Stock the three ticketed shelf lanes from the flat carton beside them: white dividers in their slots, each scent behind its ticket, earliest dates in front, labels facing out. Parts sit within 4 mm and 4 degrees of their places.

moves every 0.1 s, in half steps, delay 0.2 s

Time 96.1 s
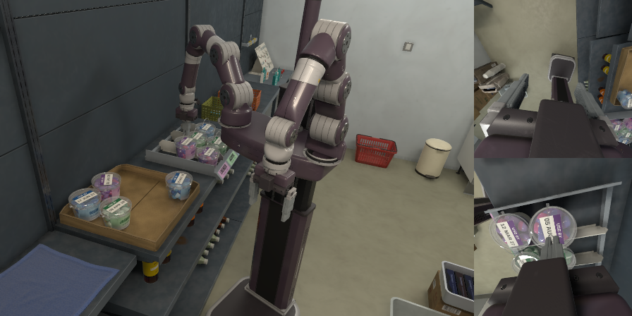C530 R449689635500600500404500529003e467569612 L532646436499600500420500560094e560539476

hold
hold
hold
hold
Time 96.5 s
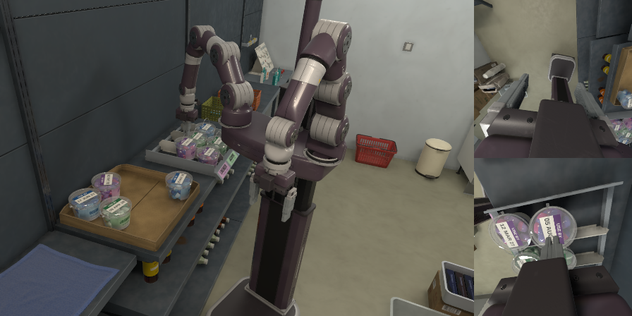C530 R448690636500600500404500529003e466569612 L532646436500600499420500560094e560539476

hold
hold
R501496498
hold
R502496496
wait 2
R503506499
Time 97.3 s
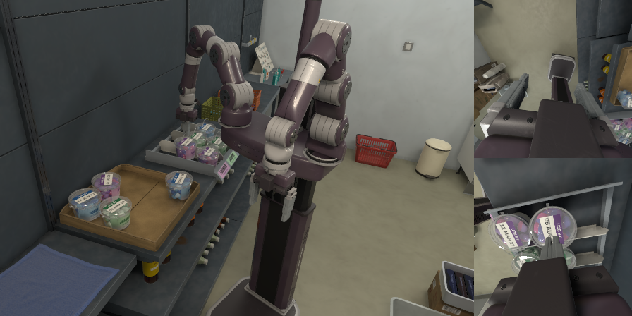C530 R448690635500600500404500529003e466569612 L532646436500600499420500560094e560539476

R503518499500498500500
R500524500
R500524500
R504518497
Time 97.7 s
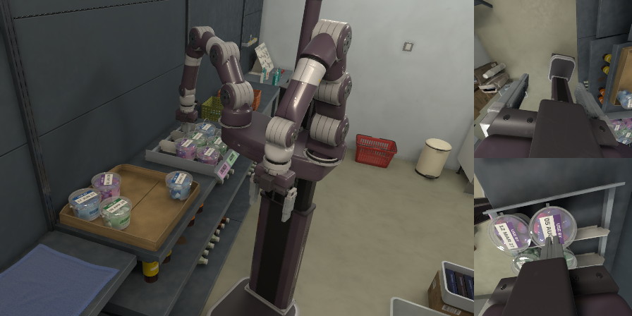C530 R448692635500600500404500528003e465572613 L532646436499600500420500560094e560539476

R504510497
hold
hold
hold
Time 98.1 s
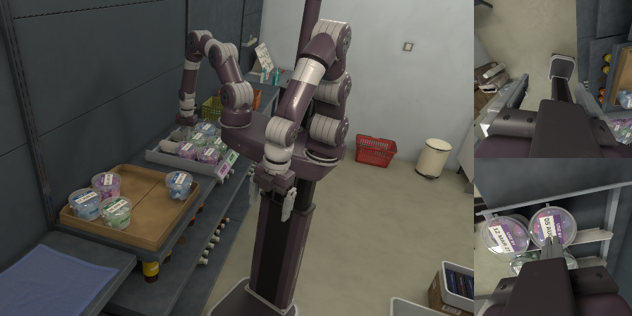C530 R448696635500600500404500528003e464575614 L532646436499600499420500560094e560539476

hold
R501502498498500499519
hold
R503500499
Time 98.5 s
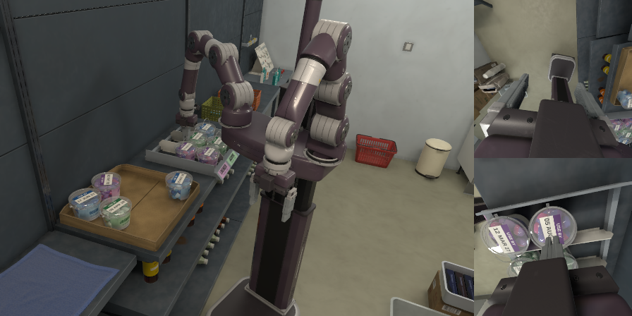C530 R448696635500600500404500528003e464575614 L532646436499600500420500560094e560539476

hold
hold
R503496499
R500484496
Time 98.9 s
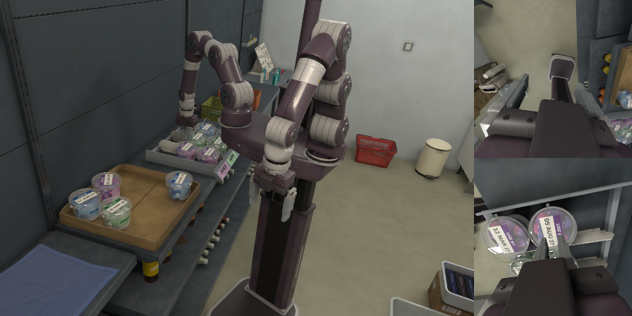C530 R448696635500600500404500528022e464575614 L532646436499600499420500560094e560539476

R495462491
R479452474500500500535
R455458447
R433474423500500500540
